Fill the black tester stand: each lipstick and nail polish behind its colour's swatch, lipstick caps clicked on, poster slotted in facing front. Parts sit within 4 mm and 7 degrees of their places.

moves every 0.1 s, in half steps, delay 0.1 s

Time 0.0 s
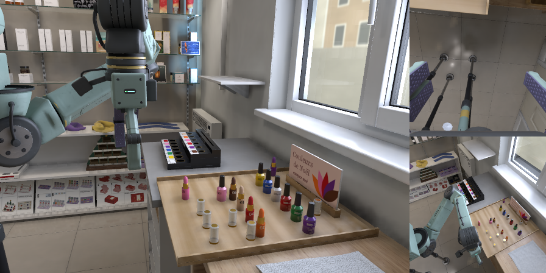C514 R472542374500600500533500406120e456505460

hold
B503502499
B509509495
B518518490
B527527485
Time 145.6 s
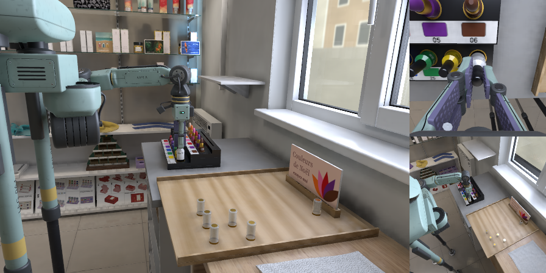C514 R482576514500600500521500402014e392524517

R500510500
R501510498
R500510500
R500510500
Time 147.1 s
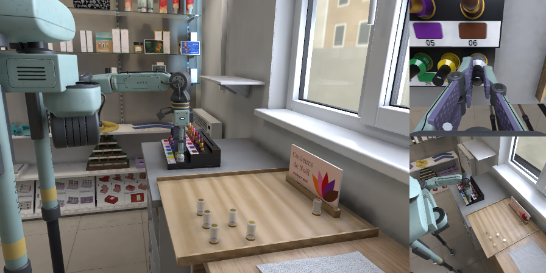C514 R482580514500600500521500402014e392526518

hold
hold
hold
hold
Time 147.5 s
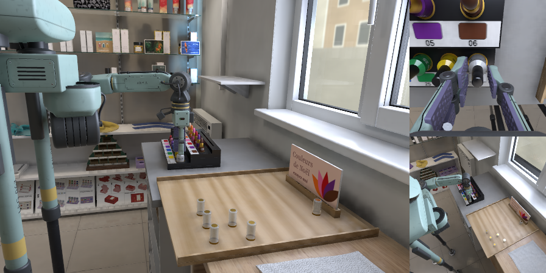C514 R482581514500600500521500402035e392526518

R500492500
R500476500e501480496
R501454492
R504436478
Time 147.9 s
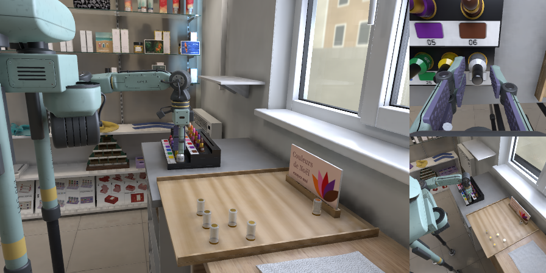C514 R482577514500600500521500402035e392523517

R512442449
R518466417e532468500
R524490396e539470503
R524502390e549474505
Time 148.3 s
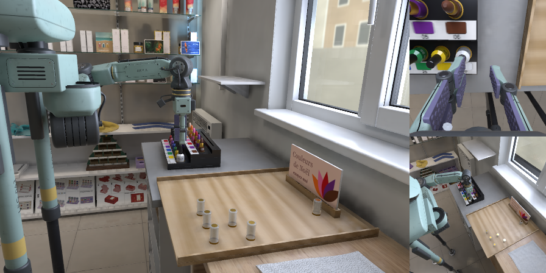C514 R484568504500600500521500402035e396518517

R525504388e557474505
R523506385e566474504
R525506388e575478503
R525506386e592502509
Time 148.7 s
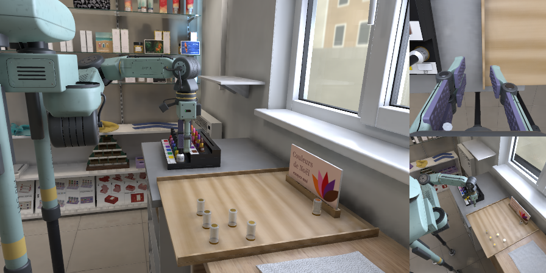C514 R490569478500600501521501402035e412511518

R525506386e602502504
R525506388e608496495
R523506387e618504489
R523506385e622502479
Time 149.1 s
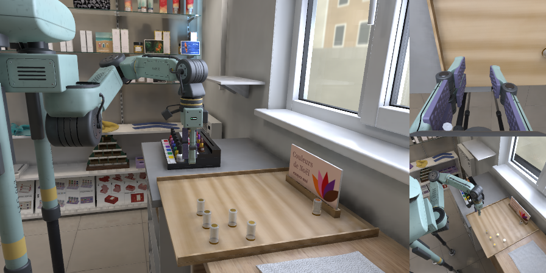C514 R496570455500600501521501402035e435511518

R524508390e623508469
R526508390e627512458
R522518400
R517534421
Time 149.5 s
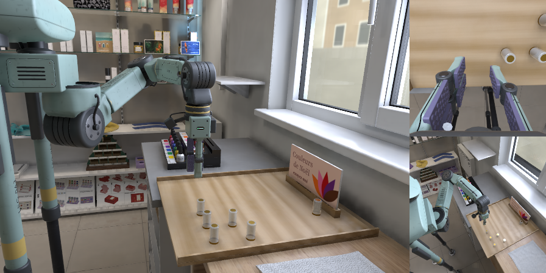C514 R501571432499600501521501402035e461512510

R510538453
R505534479
R502524494
R500512500
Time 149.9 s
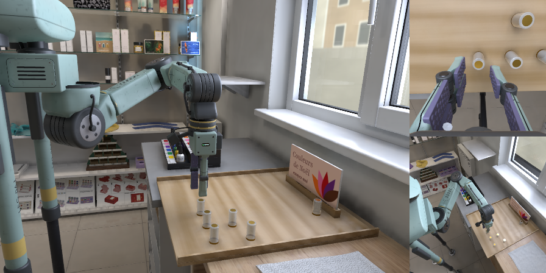C514 R503579423499600501521501402035e468513506

hold
hold
R500510500
R500522500
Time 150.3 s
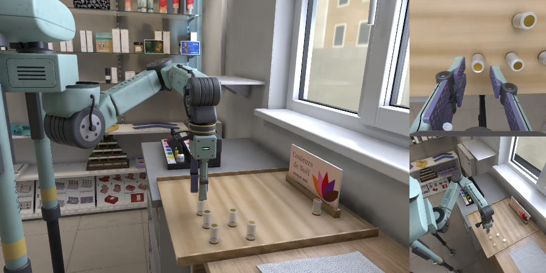C514 R503580423500600500521500402035e468514506

R500530500
R500528500
R500522500
R500516500
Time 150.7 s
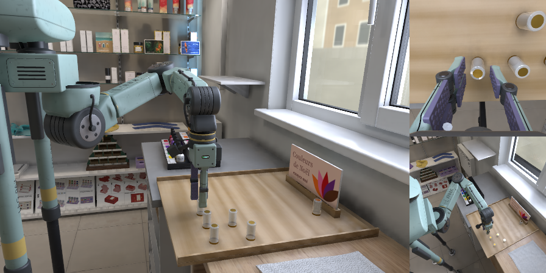C514 R503586423500600500521500402035e469516507

R500508500
hold
hold
R500500500500498500476
hold
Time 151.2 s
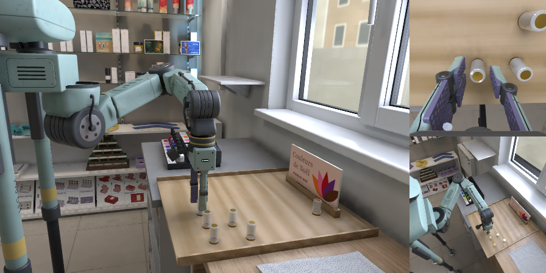C514 R503587423500600500521500402035e469517507

hold
hold
hold
hold
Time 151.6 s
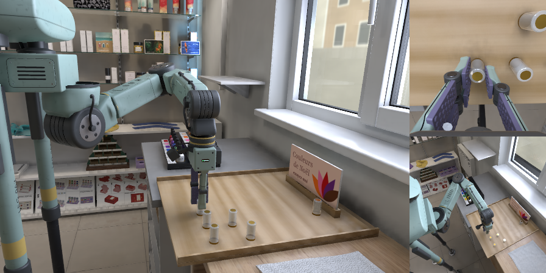C514 R503587423500600500522500402020e469517507

hold
hold
R500498500
R500484500
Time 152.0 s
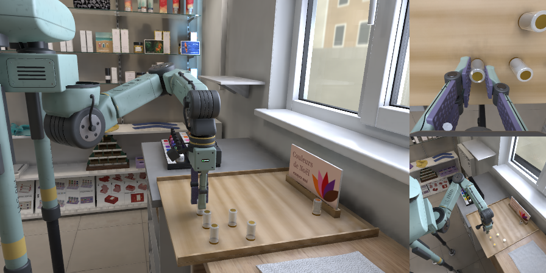C514 R503587423500600500522500402019e469517507

R499464502e489480500
R500438513e475470506
R498424529e459472513
R496428560e436488533
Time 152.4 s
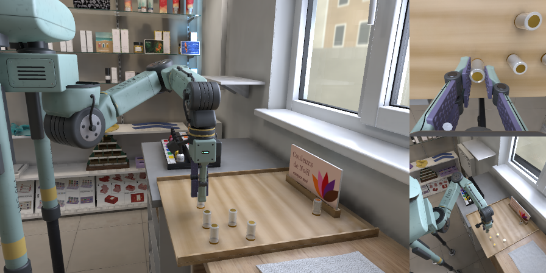C514 R503578425500600500522500402019e464512508

R493446587e416506545
R491464605e404518549
R490478613e401528546
R491484618e404530538
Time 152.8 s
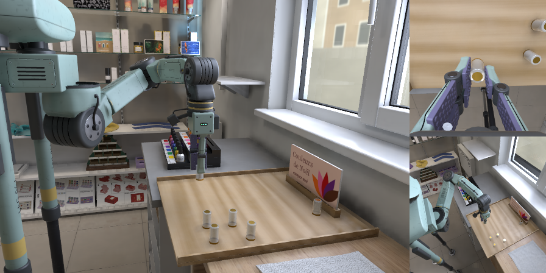C514 R501568440500600499522499402019e451514515

R490486619e407532531
R491488618e412526522
R491488618e409506512
R489488615e413486501
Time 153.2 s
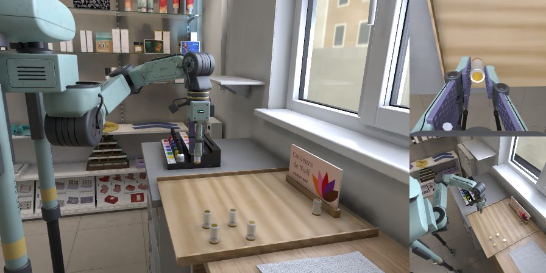C514 R499564467500600499522499402019e426520522

R489486615e423496501
R491486618e432490495
R493486616e439482491
R491486616e450486491
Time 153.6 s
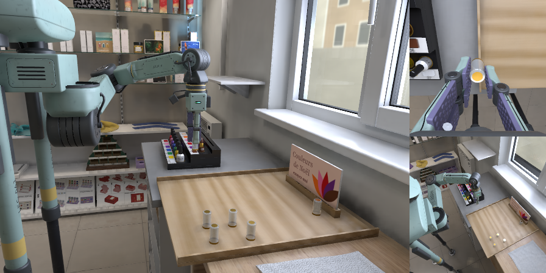C514 R496561491500600499522499402019e412518520

R491486616e465502496
R491488618e475510500
R491488616e479490495
R491488616e482474490
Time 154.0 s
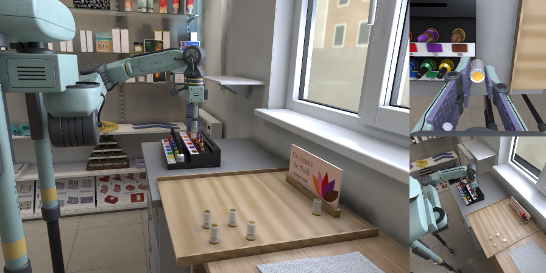C514 R494558514500600499522499402019e406518520

R491486616503500499500e492482493
R491486616e504496499
R491486618e514502503
R491486616e524500504
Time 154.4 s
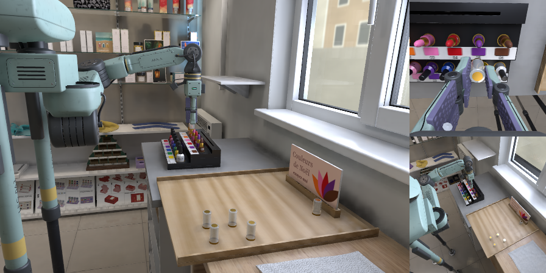C514 R492556535500600499522499402019e405516519

R491488616e532500505
R492488618e539496503
R493488616
R494490613
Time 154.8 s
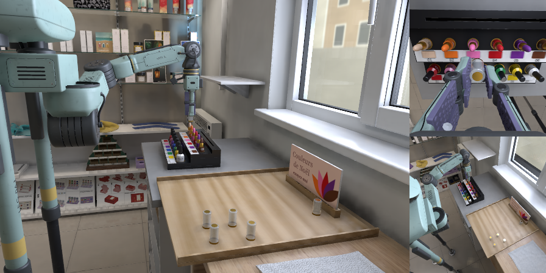C514 R489553559500600499522499402019e412516520

R493498612
R495518594
R497534569
R499540538
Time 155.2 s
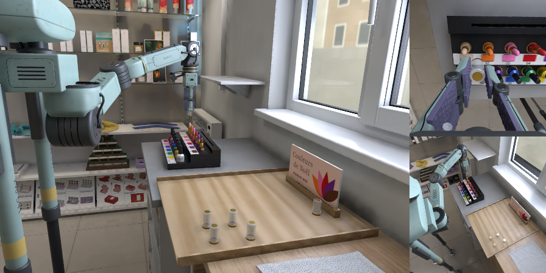C514 R487553581501600498522498402019e425517521

R502534513e501510504
R504522501
hold
hold
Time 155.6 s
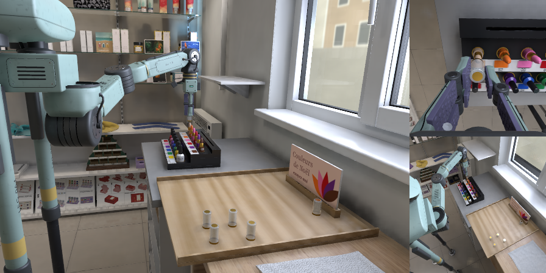C514 R487559586500600500522500402019e427520522

hold
R500502500
R500506500
R500510500
R500512500
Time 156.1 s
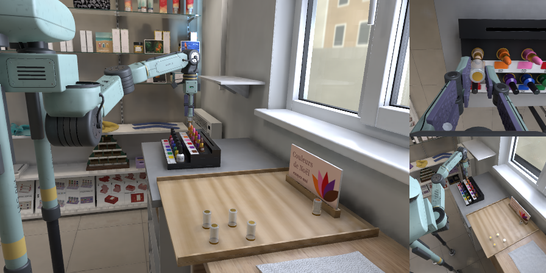C514 R487560586500600500522500402019e427521522

R500512500
R500512500
R500512500
R500512500
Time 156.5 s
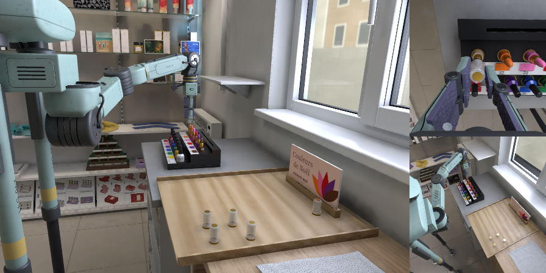C514 R487563586500600500522500402019e426522522

R500512500
R500512500
R500512500
R500510500
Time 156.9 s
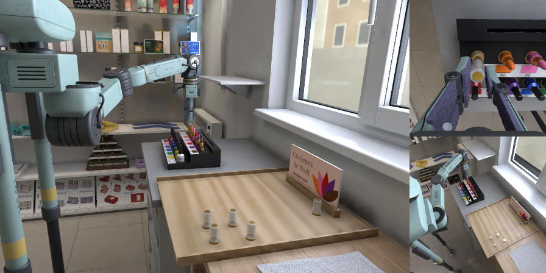C514 R487566586500600500522500402019e425523522

R500510500
R500510500
R500512500
R500512500
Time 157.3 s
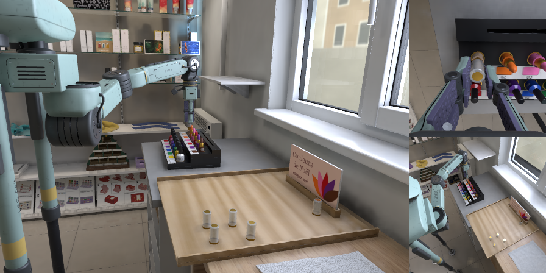C514 R487567586500600500522500402019e425524523

R500512500
R500512500
R500512500
R500510500
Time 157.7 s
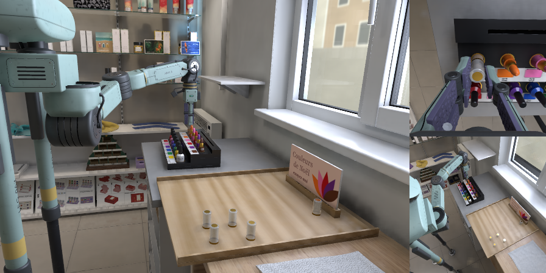C514 R487570586500600500522500402019e424526523

R500512500
R500514500
R500510500
R502506501
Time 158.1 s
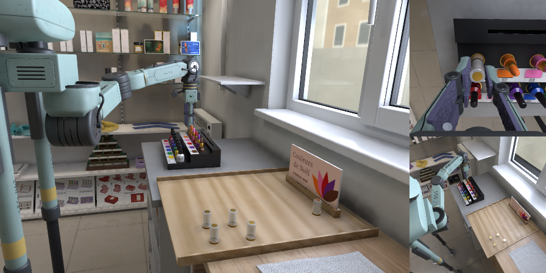C514 R487570585501600500522500402019e424526523

R502502501
hold
R500502500
hold
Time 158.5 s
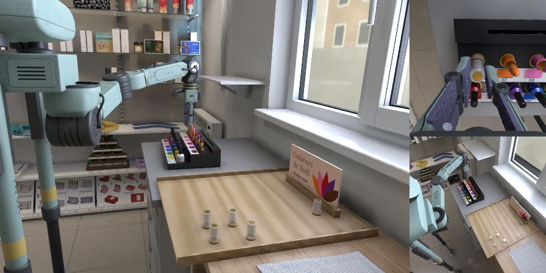C514 R487570586500600500522500402019e424526523

hold
R500502500500500500516
hold
hold
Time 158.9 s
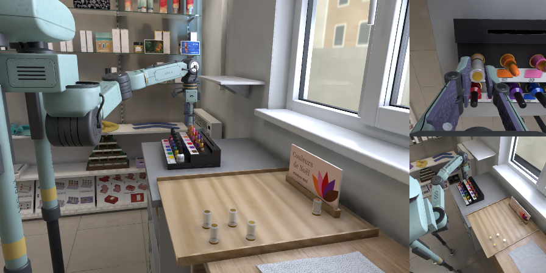C514 R487570586500600500522500402023e424526523

hold
hold
hold
R500492500
R500476500e506480496
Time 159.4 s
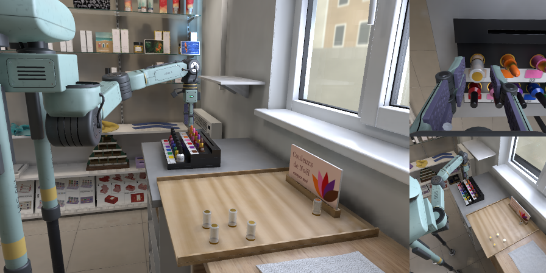C514 R487570586500600500522500402035e424526523

R501454492
R504432478
R506426453
R506440422e458464492
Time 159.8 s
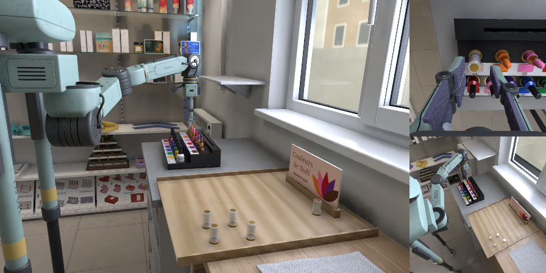C514 R488561584500600500522500402035e424521522

R508462399
R510480387
R511498385e453498496
R512510381e457500496
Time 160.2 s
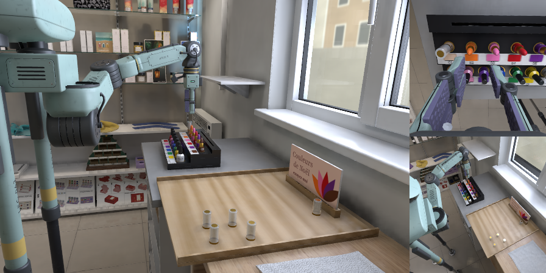C514 R490552562500600501522501402035e412516520

R511514383e468498495
R512516381e476498496
R512516381e484498497
R510516381e490500499
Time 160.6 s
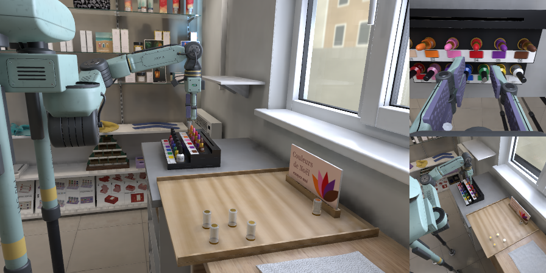C514 R492554541500600501522501402035e407515519

R512516381e498498499
R512516381e504494499
R511516383e513490498
R513516384e522490499
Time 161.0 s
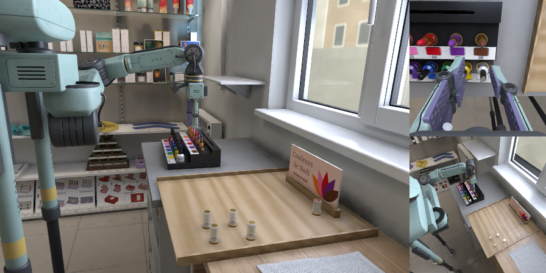C514 R495558514500600501522501402035e407513518

R514514382e530488500
R511514383e536486500
R512516381e543482498
R512516381
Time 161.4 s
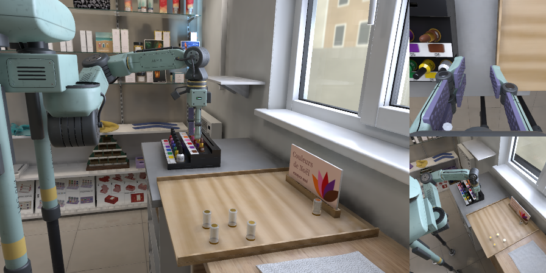C514 R498561490500600501522501402035e414509518

R513516384e570510506
R512514381e581514505
R511514383
R511514383e596508491
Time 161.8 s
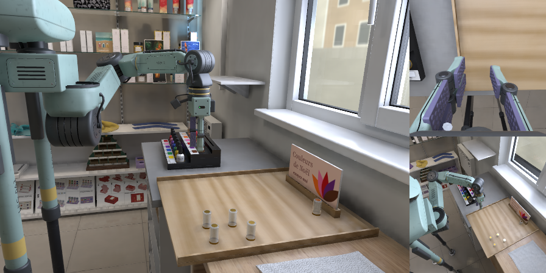C514 R500564466500600501522501402035e430509518

R513516386e603510485
R513516386e610512475
R511514385e614512466
R509514382
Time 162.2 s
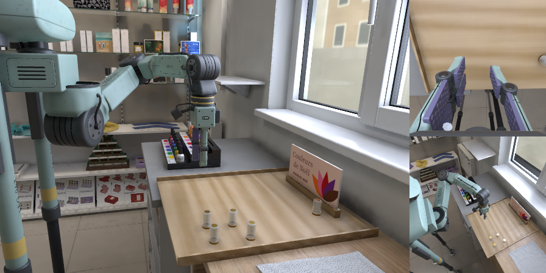C514 R503567442500600501522501402035e453511513

R511516383e613504442
R513518384e614516436
R512526394
R508538416
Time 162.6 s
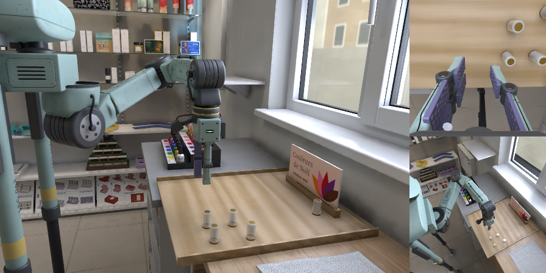C514 R506571418500600501522501402035e476513500

R506542447
R503538473
R501528492
R500514500
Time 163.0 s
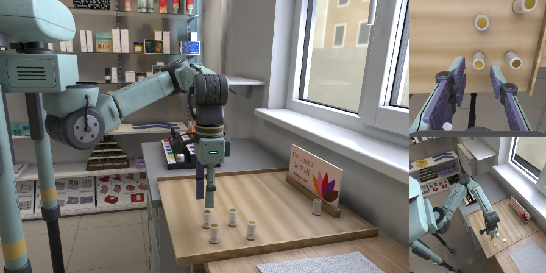C514 R507579408500600501522501402035e483515495

hold
hold
R500510500
R500520500
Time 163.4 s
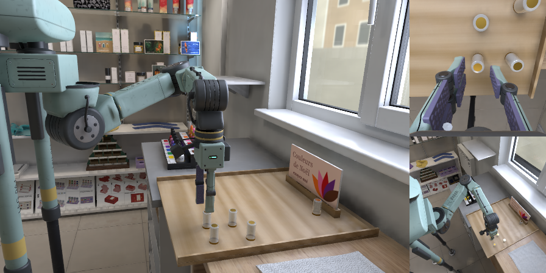C514 R507580408500600500522500402035e483515495

R500528500
R500528500
R500522500
R500516500
